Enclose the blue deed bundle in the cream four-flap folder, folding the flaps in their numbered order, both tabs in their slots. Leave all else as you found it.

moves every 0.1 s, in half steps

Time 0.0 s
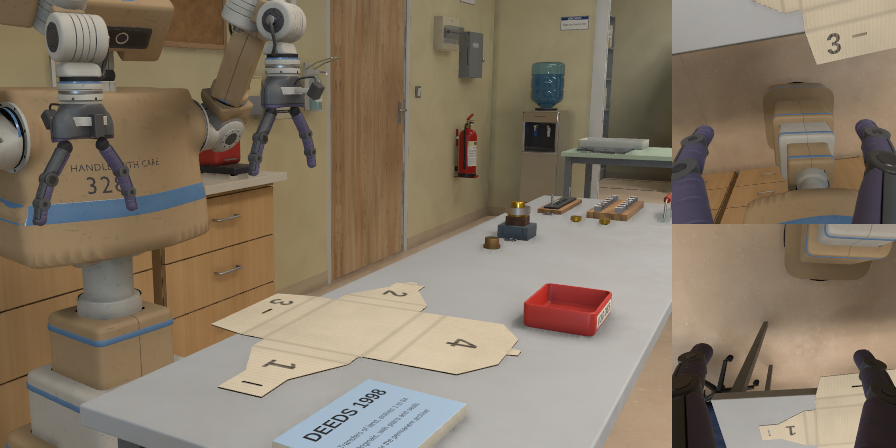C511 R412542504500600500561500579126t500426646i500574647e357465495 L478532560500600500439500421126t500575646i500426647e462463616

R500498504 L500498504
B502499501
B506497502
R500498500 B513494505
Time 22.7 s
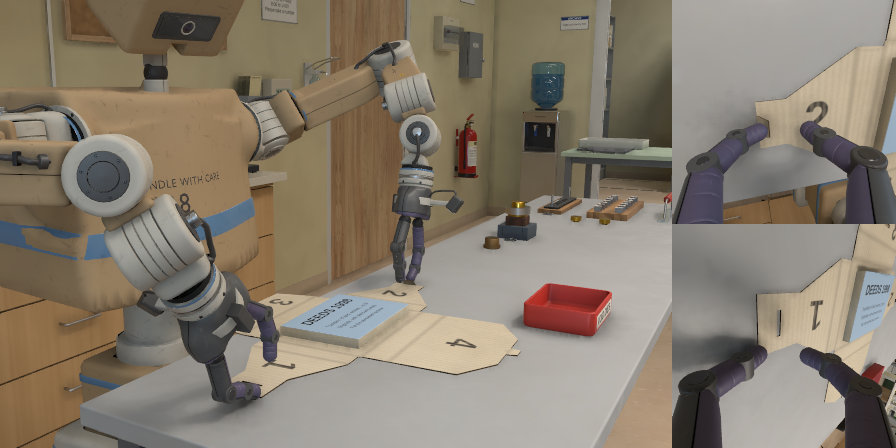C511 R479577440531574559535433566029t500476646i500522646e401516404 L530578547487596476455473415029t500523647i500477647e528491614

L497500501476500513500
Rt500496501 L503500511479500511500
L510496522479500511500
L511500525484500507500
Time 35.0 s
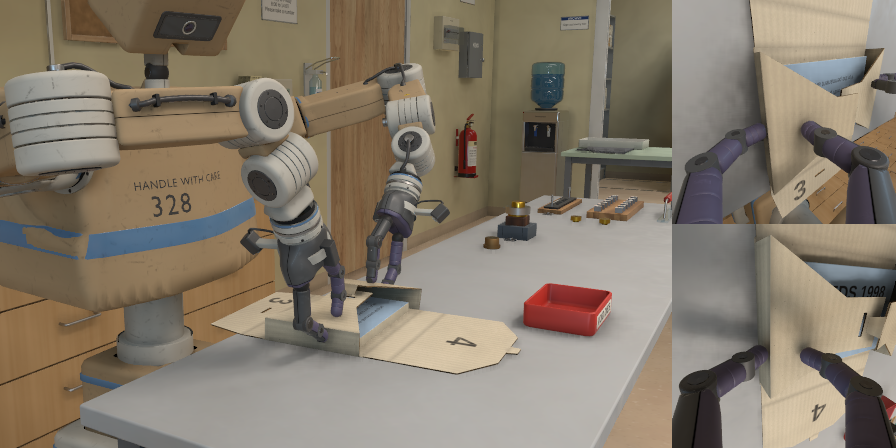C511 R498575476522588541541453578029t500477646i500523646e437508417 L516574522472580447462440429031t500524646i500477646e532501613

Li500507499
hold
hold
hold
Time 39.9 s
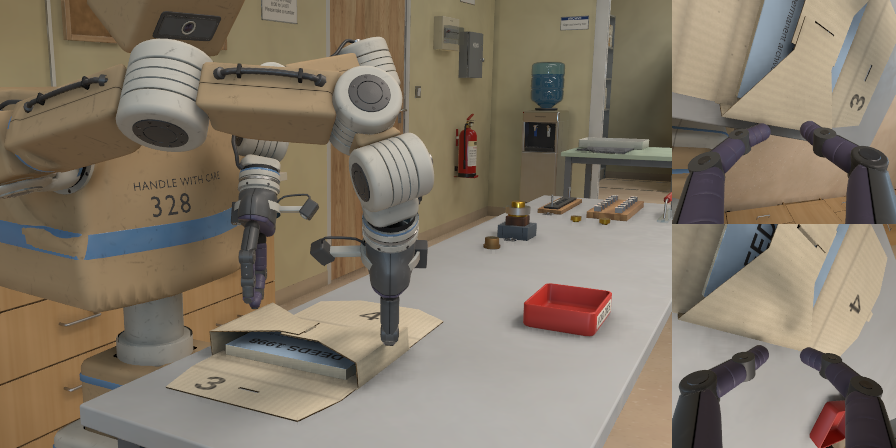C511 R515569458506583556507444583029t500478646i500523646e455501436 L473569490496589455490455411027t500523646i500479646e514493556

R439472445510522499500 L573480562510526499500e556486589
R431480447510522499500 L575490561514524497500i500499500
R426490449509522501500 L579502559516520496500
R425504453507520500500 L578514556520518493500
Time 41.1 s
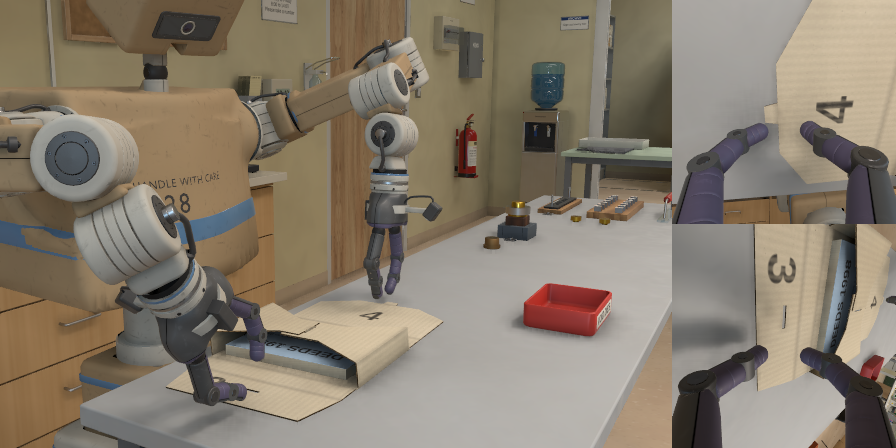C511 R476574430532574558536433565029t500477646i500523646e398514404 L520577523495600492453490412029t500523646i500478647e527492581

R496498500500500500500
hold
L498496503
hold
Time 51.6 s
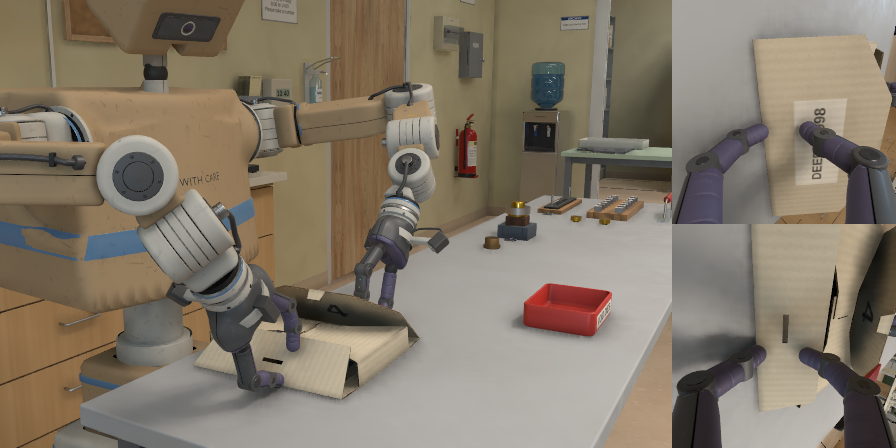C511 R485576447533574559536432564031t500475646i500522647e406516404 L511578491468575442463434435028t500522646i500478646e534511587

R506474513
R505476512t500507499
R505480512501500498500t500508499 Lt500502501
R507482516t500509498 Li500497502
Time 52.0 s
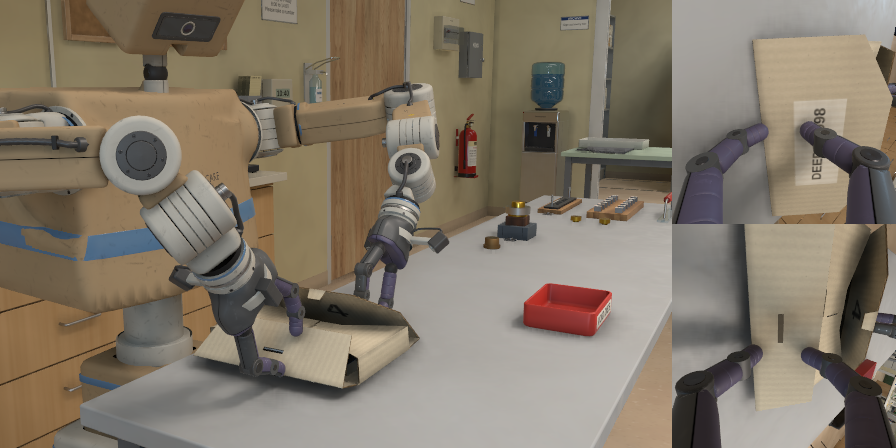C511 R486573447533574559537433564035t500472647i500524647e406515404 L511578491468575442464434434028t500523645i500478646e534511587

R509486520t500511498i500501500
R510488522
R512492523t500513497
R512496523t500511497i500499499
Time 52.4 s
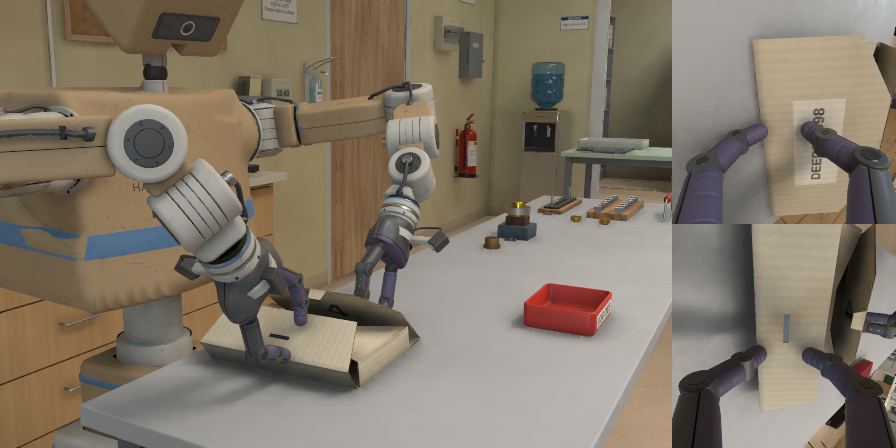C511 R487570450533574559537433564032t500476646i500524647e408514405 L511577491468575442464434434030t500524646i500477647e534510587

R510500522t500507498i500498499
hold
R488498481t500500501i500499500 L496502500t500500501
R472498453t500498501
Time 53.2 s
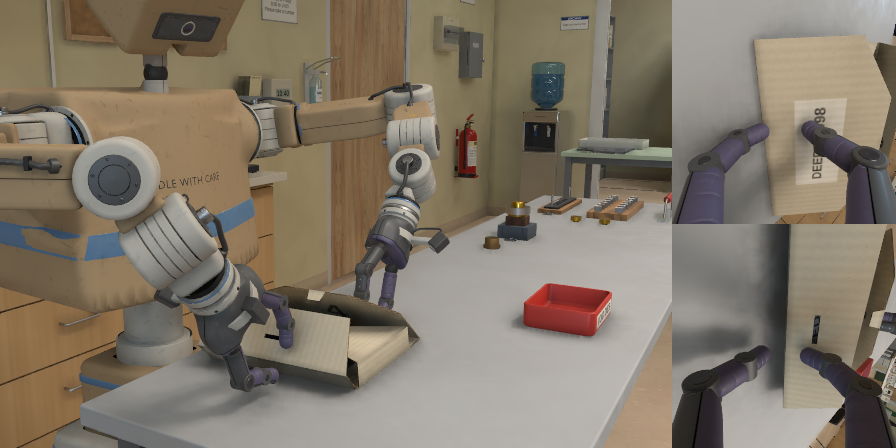C511 R483575443535570562535429561026t500480646i500523646e403518404 L511578491468575442464434435029t500524647i500479647e534511587

R508508521504500498500
R511498525t500499500 Li500495501
R513492529497500501500 L495500497
R515490530493500503500
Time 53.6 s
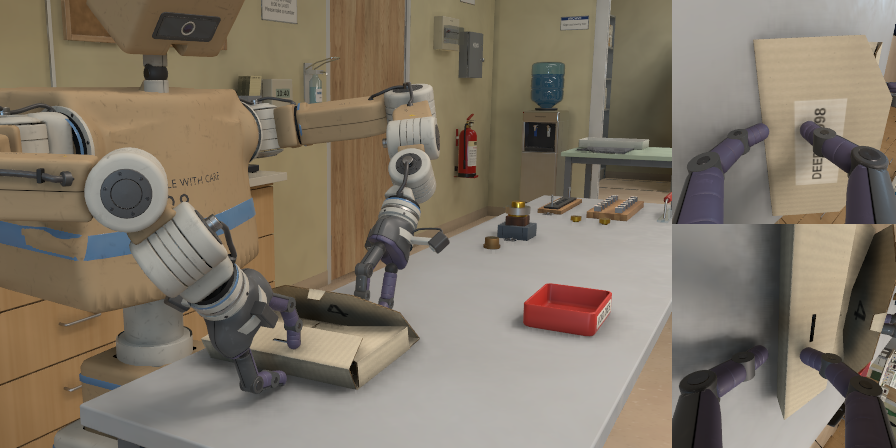C511 R486576448535569563534428561029t500477646i500522646e405519404 L511578491468575442464434435028t500523646i500478646e534511587

R512490526492500505500i500500501
R512490523493500503500
R508492521495500501500e521488501
R508494518497500501500 L495500497
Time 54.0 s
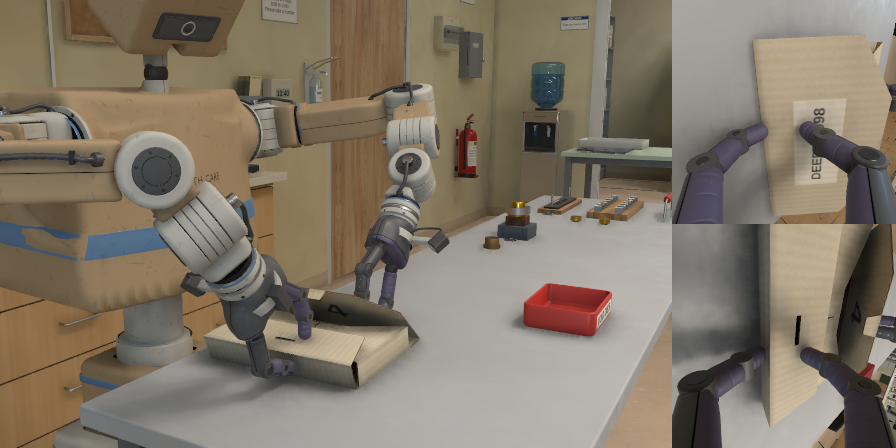C511 R488575452533573560535431564030t500476646i500523647e409517404 L511577491468575442464434435028t500522646i500478646e534511587

L492486493497500501500
R502498508t500502500 L490474489496500502500t500501500
L490470489
Rt500503500i500499499 L491474492t500502500i500504500
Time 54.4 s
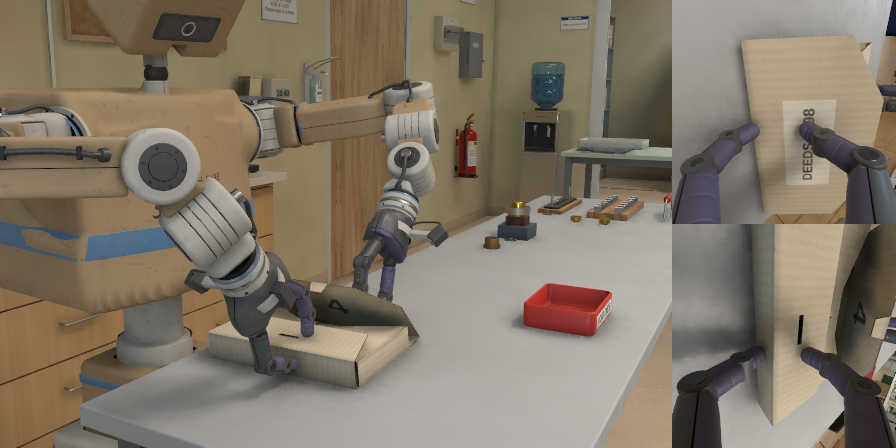C511 R489575453533573559536432564031t500476646i500523647e410516405 L510575490468574441464433435036t500522646i500469648e534509586

L492480493i500508499
L492484490i500511498
L489486487i500514497
Rt500503500 L488488486i500517496
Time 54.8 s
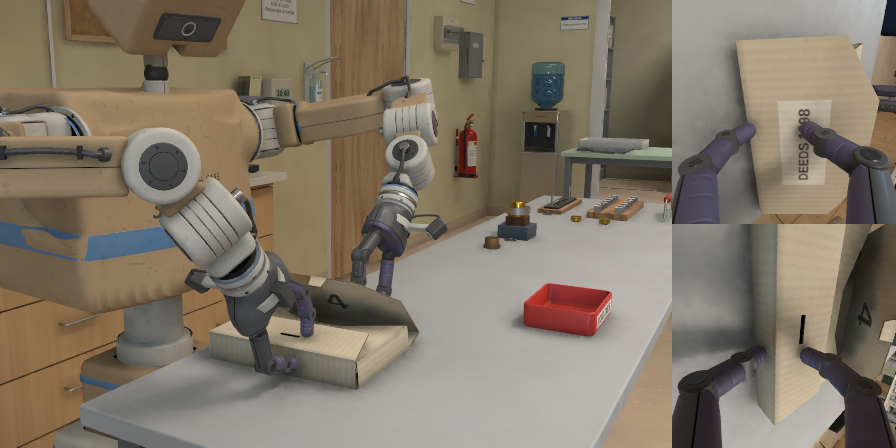C511 R489575453533574559536432564030t500476646i500523646e410516405 L510572489468574442464433435041t500523646i500466649e533508585

L487490483i500519496
L486492480i500521495
R500498507500500500500 L485496482i500522495
R501498505497500501500t500505500 L487498487i500524494
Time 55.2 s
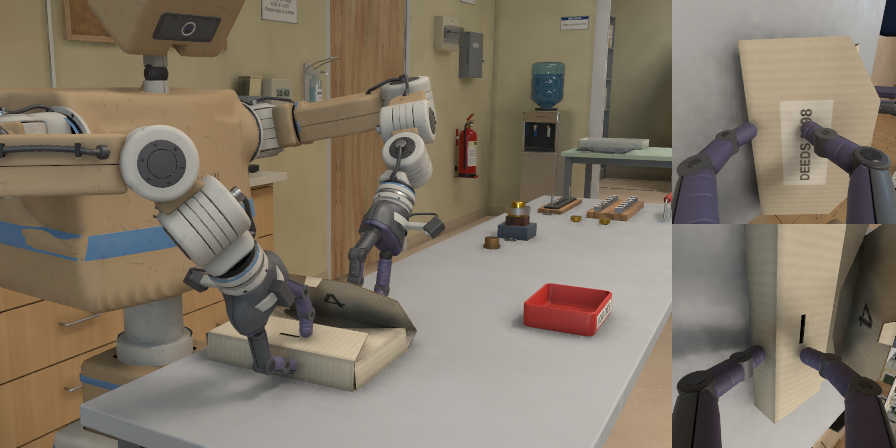C511 R488574452533574558537433565031t500474646i500522646e409516405 L508571487468575442464434434040t500524646i500468647e532507583

R497498501496498502500 L503494514t500500501i500525494e507500520
R494498494493498503500 L518492541493502503500i500524495e510502546
R495494497488500505500t500505499 L522510546492502505500i500517495e515516553
R496490502483500509500 L515532534492500505500i500498501
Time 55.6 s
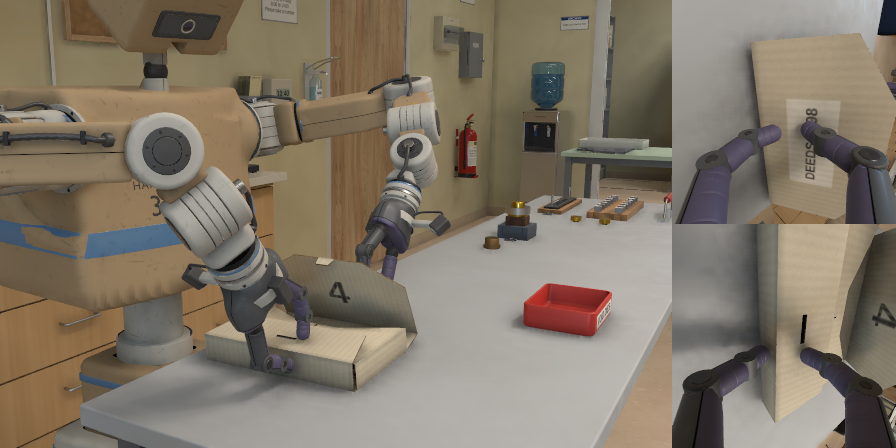C511 R488575451531578555538437568027t500479647i500523646e411513405 L511571491467573441464432436017t500524647i500490643e534508590

R500488507478500513500t500502499 L505532512492500505500t500499500i500488504
R504490509478500513500t500501499 L496520495493500503500i500486505
R503494507486500508500 L494510494i500490503
Rt500501499i500500501 Lt500500499
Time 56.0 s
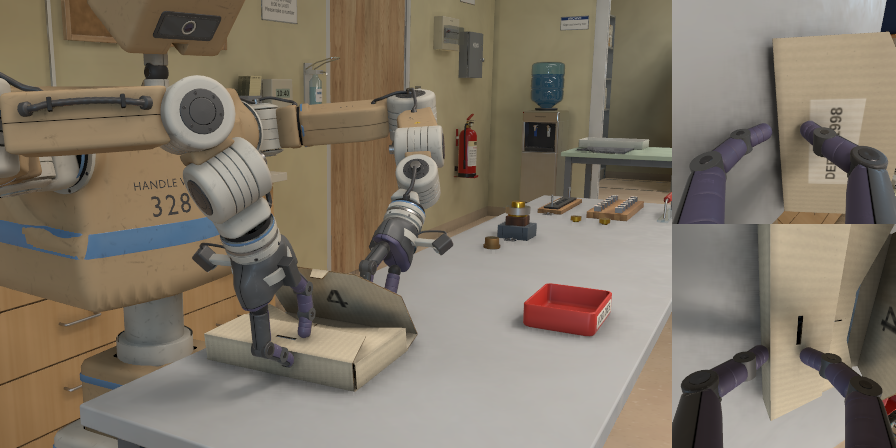C511 R488573452524587543542450576028t500478646i500522646e418508408 L512577493465570437466428439026t500523647i500481646e535513592

hold
Li500496500
hold
R500498504497500501500t500500499 L497500501i500495501
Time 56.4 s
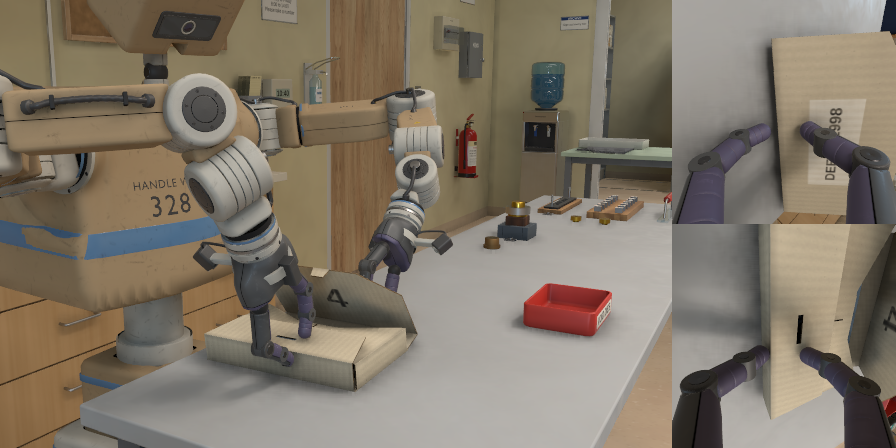C511 R488573451524587543543451576028t500478646i500522647e418508408 L512577493465570437466428439026t500523645i500480646e535513592

R502498508491500504500 L492498493
R505496515483500509500t500499500 L487496483
R507496516485500510500t500501500 L485490477504500498500t500501501i500495501
R505496515490500506500 L486486480508500495500
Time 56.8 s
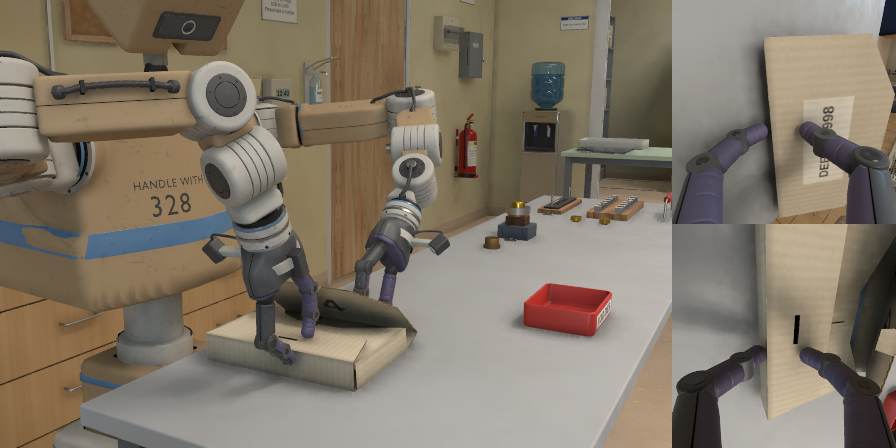C511 R489573453520591536544459580030t500476646i500522647e424505410 L510577491465570438466429439028t500522645i500477647e534512588

R503498511t500502500i500500499 L485482482509500493500i500499500
R501498510504500498500t500503500 L487482483510500494500t500501501i500502500
R499496506517500491500 L490486485510500494500i500505500
R496496502528500484500t500504500 L491488488509500493500i500507499
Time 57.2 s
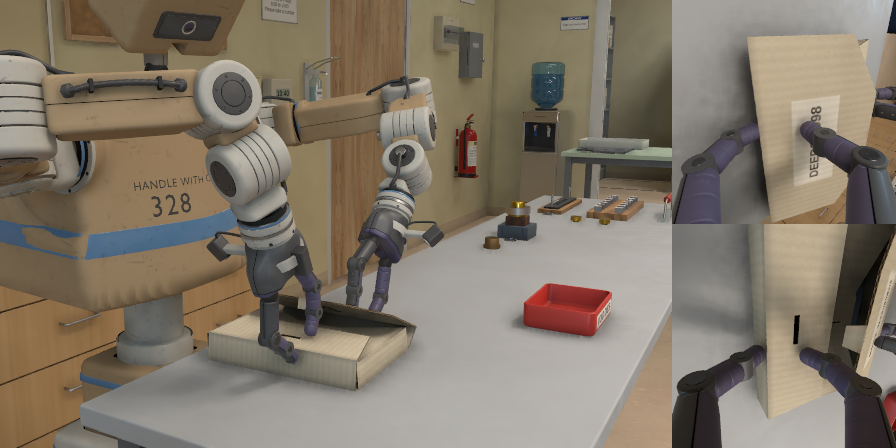C511 R490573454521591537545457579030t500475646i500522646e424506410 L508574487468576444463435433036t500523646i500471648e532507581

R496496500533500480500 L492492490508500495500i500508498
R497496498535500481500 L492494493i500510498
R497498501535498481500t500505499 L494496494i500511498
R497498501536498479500 Li500511498
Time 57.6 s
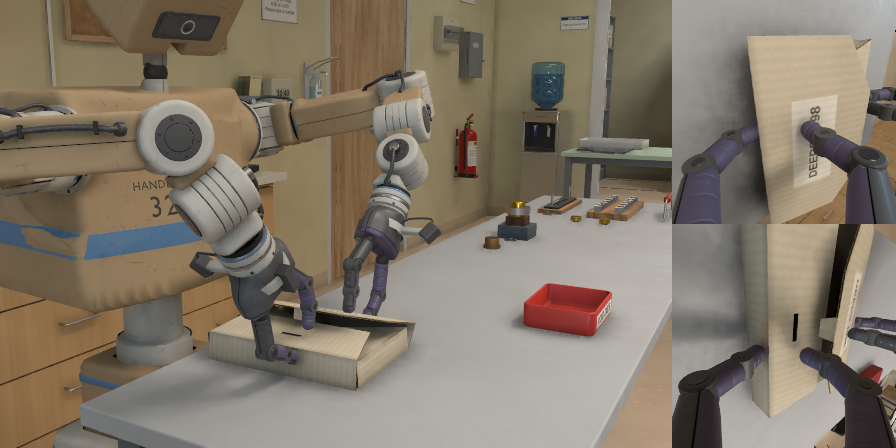C511 R489572454532576557537435566030t500476647i500522646e412514405 L507574485470579447461439431035t500524647i500472647e531505578

R497498498536500479500t500505499 L497498498i500512498
R497498498532500482500 L497498498500500500500t500500499
R499498502520500486500t500505499 Lt500499499i500511498
R500498504509500493500 L496496500
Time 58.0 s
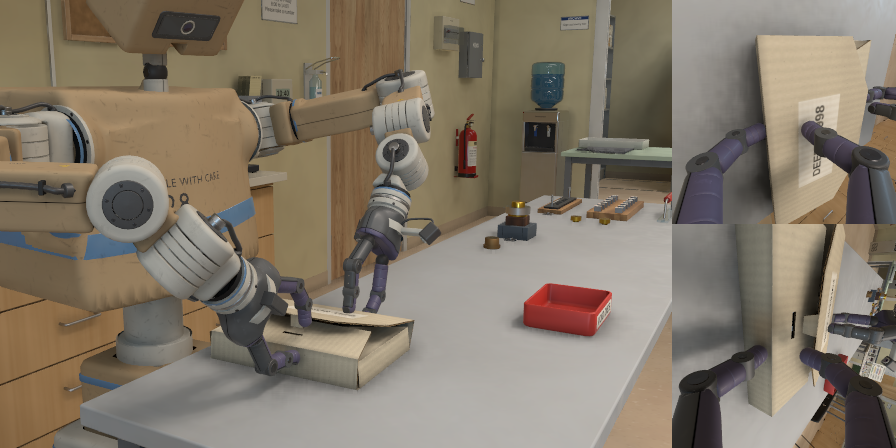C511 R489572453540559571529419551029t500476646i500522646e403521404 L507574485470579447461439431030t500524646i500477647e530505577

hold
hold
Li500507498
hold
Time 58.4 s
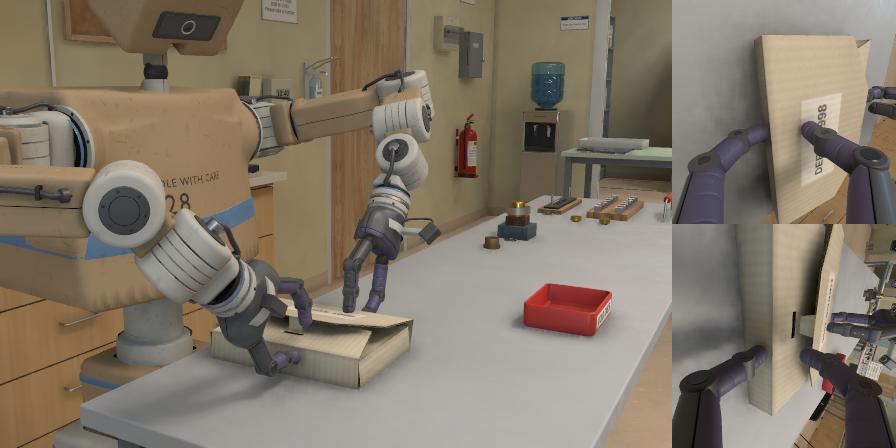C511 R489572453540558571528419551029t500477646i500522646e403522404 L507574485470579447461439431028t500524646i500479646e530505577

hold
Lt500498500i500506499
Li500505499
hold
L496496500i500505499
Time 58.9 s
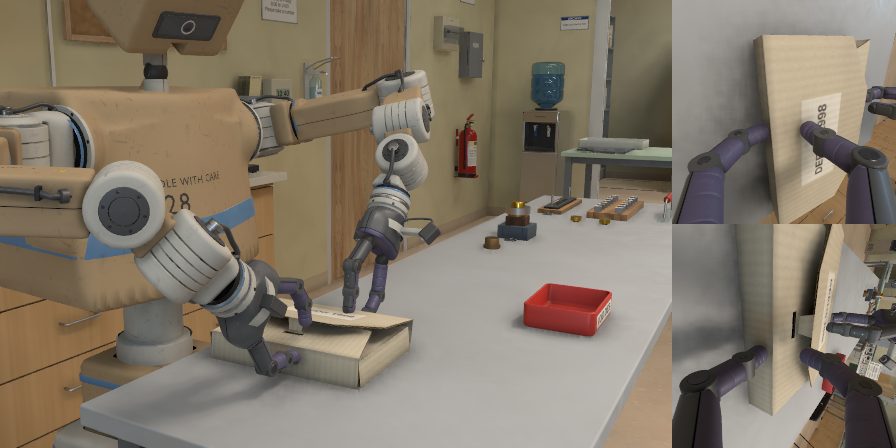C511 R489572453540558571528419551029t500477646i500522646e403522404 L507574485470579447461439431027t500523646i500479646e530505577

R500496507 L495496497i500504499
Rt500504498 L495496497501500498500
Li500504499
Li500504499
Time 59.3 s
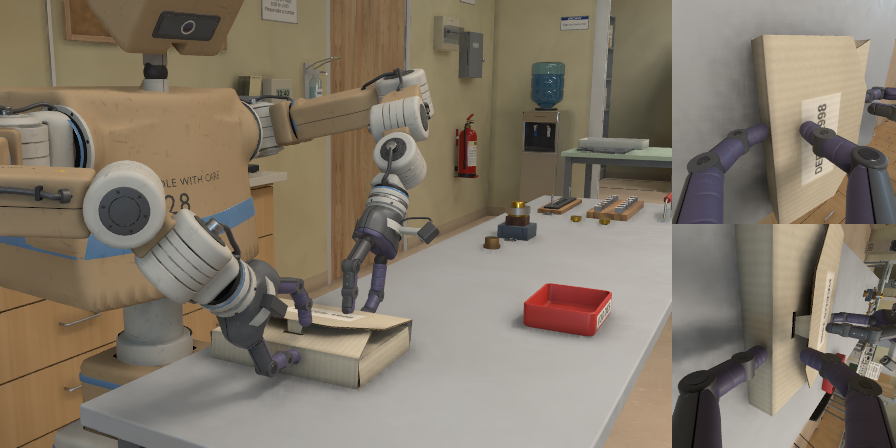C511 R489572453540558571528419551029t500477645i500522646e403522404 L507574484471580448461440430027t500523646i500479646e530505576

L497498501
Li500503499
Rt500505499
Rt500505500 L497498501497500501500i500503500
L498498503492500505500t500500499i500503500
L500496504489500507500
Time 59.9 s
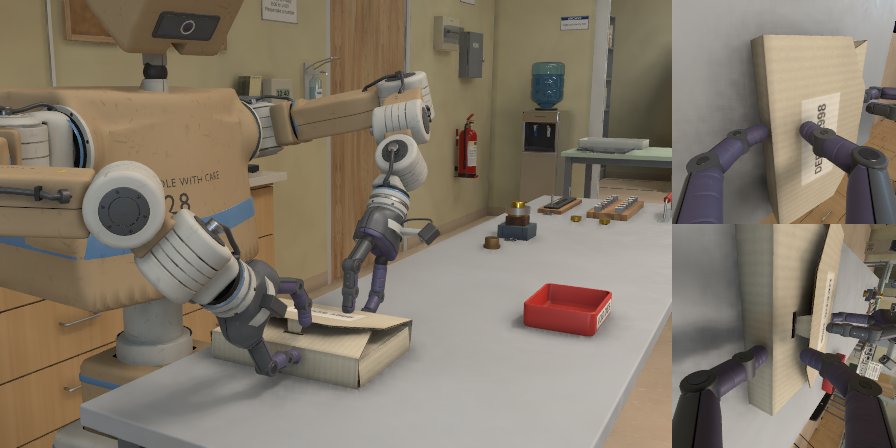C511 R489572453540558571528419551028t500477646i500522646e403522404 L507574485469578445462437432028t500523646i500478646e531506578

hold
Li500502500
Rt500504499 L496496500497500501500t500500501
hold
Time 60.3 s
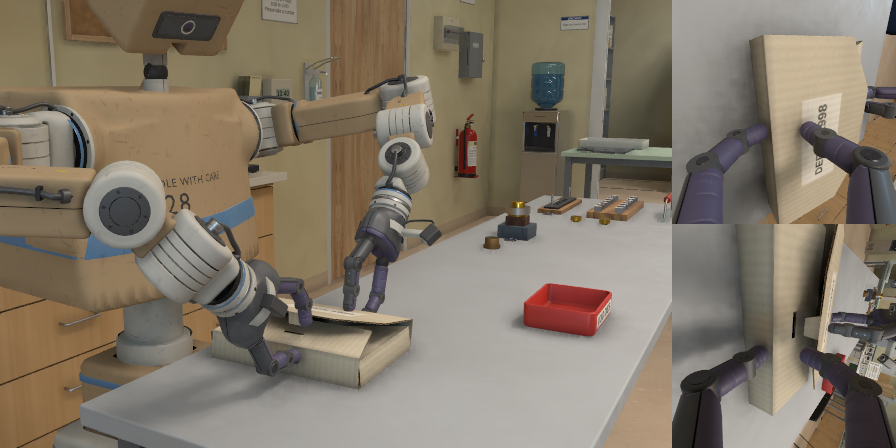C511 R489572453540558571528419551028t500477646i500522646e403522404 L507574485469576443463435433028t500523645i500478646e532507580

hold
Li500502500
L496498500500502500500
L496498500505502496500
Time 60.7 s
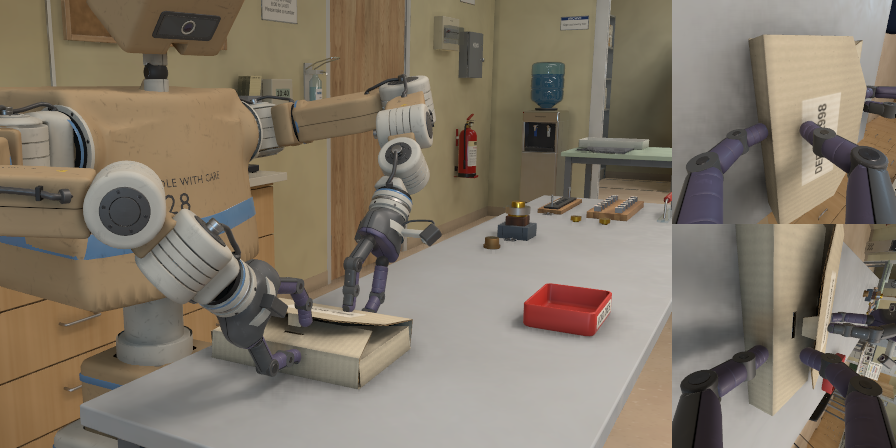C511 R489572453540558571528419551028t500477646i500522646e403522404 L507574485469577444463436433028t500523646i500478646e532507580

Rt500503498 L495498497510500494500i500502501
L495498497511500493500t500501500
R500496504 L496498500509500493500
Rt500503499 L497498501i500502500
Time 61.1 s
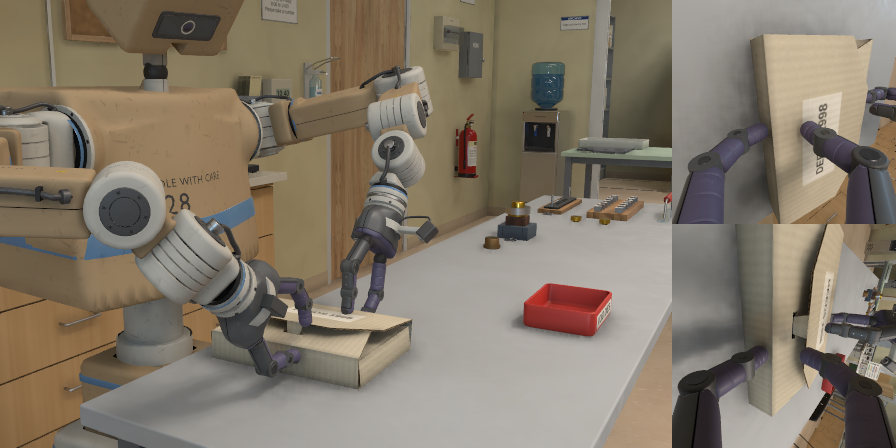C511 R489572453540558571528418551028t500477645i500522646e403522404 L507574484472582449460442429029t500523646i500478647e529504575

hold
Rt500503500
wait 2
L497498501i500501499
hold
Rt500502500
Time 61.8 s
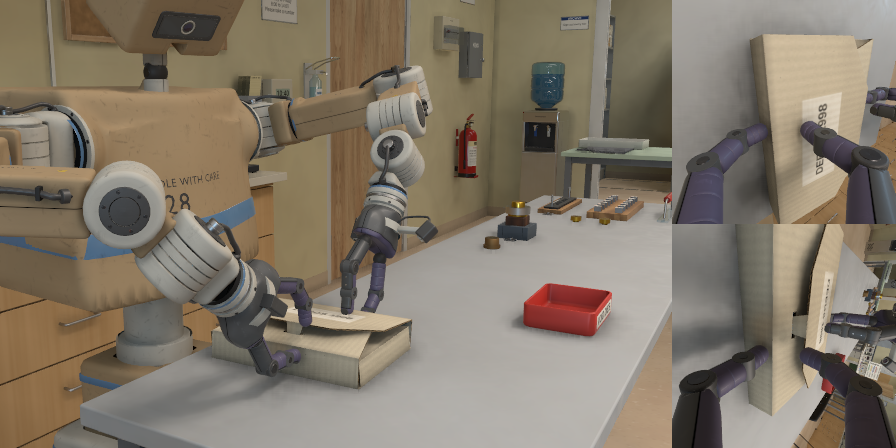C511 R489572453540558571528419551028t500478646i500522646e403522404 L507574484472582450460443429029t500523646i500478647e529503574

L497498501502500501500
L497498501503500499500
L496498500504500498500
hold
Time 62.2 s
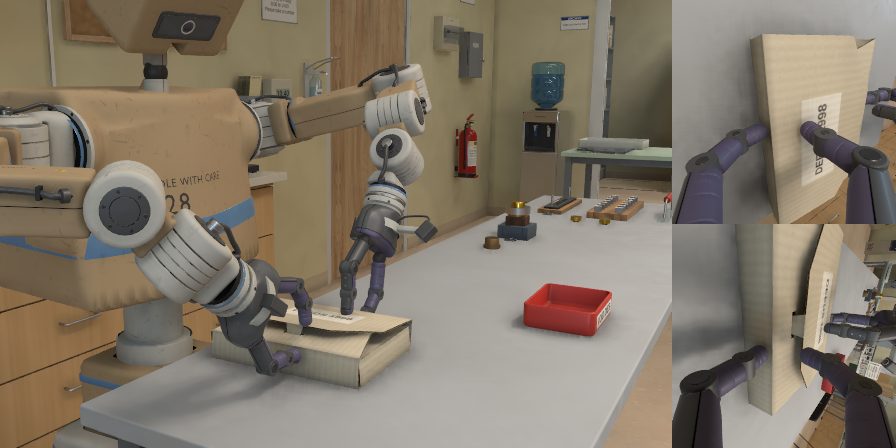C511 R489572453540558571528419551028t500477646i500522646e403522404 L507574484473583451459444428030t500523646i500477646e528503573

L497498501t500499500
Lt500499500
Lt500499500
L497498501501500498500t500501500
Rt500501499 L497500501507500497500t500501500
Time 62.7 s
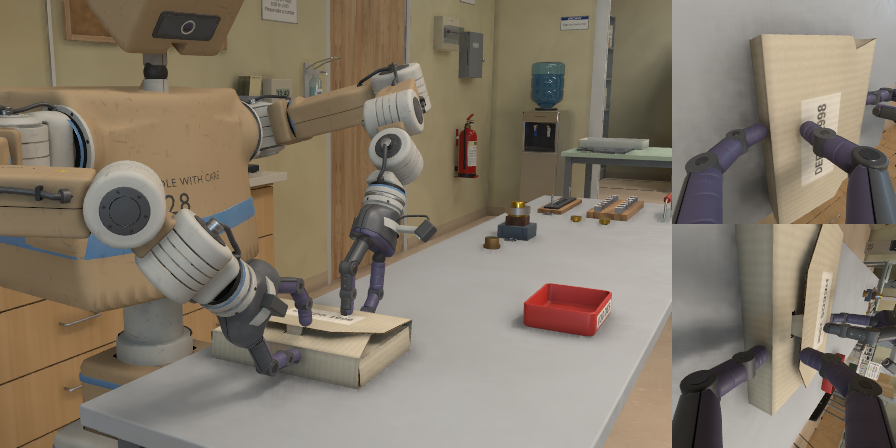C511 R489572453540558571528419551028t500477646i500522646e403522404 L507574484474584452459446427029t500523646i500477646e528502573

L497500498510500494500
L495500497514500492500i500502500
L495500497514500492500
Rt500502500 L497500498511500493500
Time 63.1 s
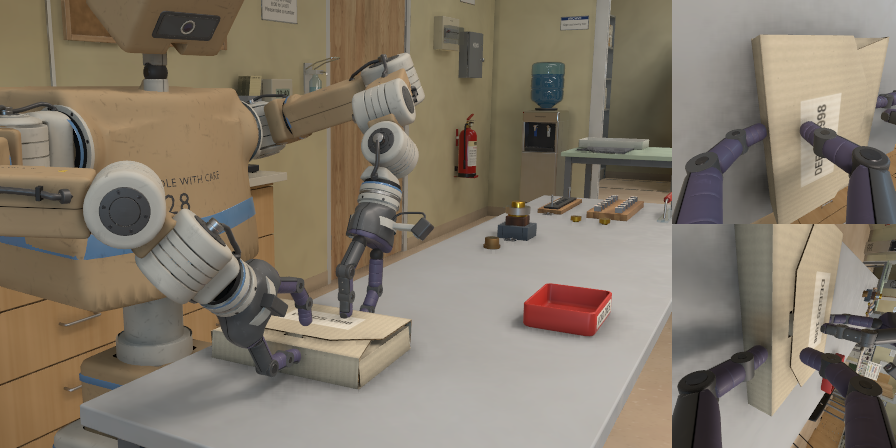C511 R489572453540558571528418550029t500477646i500522646e403522404 L506574483477589459457454423030t500523645i500477647e524499567

L496502500510500494500t500500501i500503500
hold
Rt500502500 Lt500501501
Li500504499
hold
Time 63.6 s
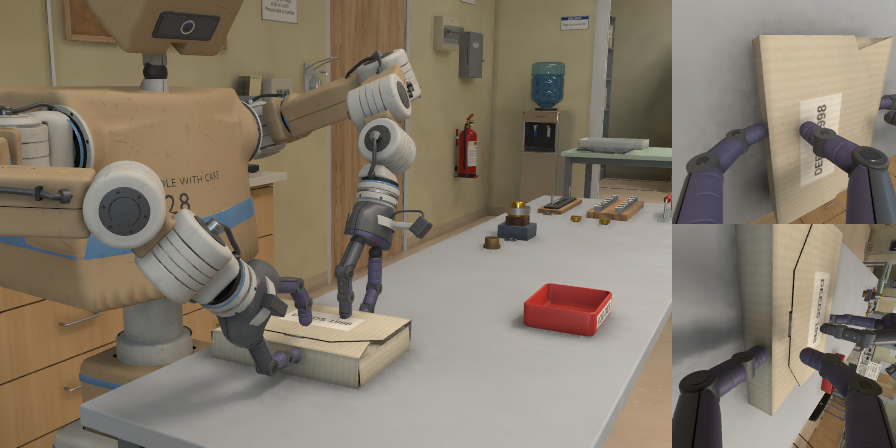C511 R489572453540558571528418551029t500477646i500522646e403522404 L506574483479590463456457421030t500523646i500476647e522497564

R497494501t500494500i500508500 L498500503t500509501i500497499
R492484490t500479500i500520500 L500486507t500524500i500482499
R486468480499500502500t500475499i500521500 L503464514t500529499i500475499
R480442472492500505500t500484499 L512438530t500517499i500482500
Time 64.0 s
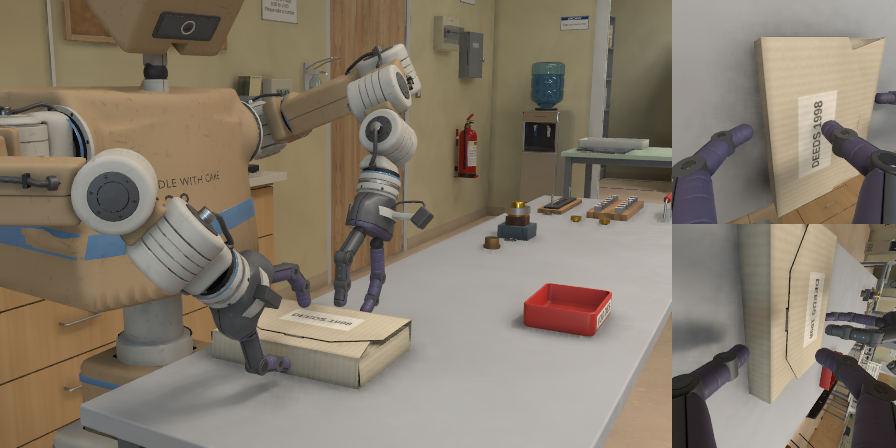C511 R487568449539559571529419551067t500456646i500540646e402520404 L507569485479591464456458421071t500547646i500459647e522495565

R478422466486500508500t500495500 L521420543t500503500i500492500
R477412465483500509500e503442507 L524414549
R480414467483500509500e509438508 L522418546t500496500
R481430473486500508500 L516434535t500498500
